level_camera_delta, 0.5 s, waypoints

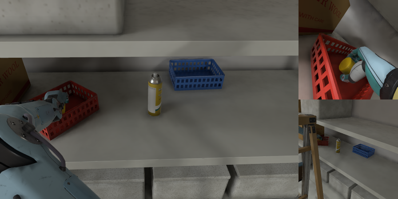R -367 575 721, -9 90 43, -23 -44 87, 52, tips 16 8 124, 21 75 126, 4 75 126, -13 75 122, -28 70 109. Camera 617, 1 59 81, 100 -1 0

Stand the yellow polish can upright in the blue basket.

R505421501502504504533t499486501i500521500m500521500r500522500l501525497
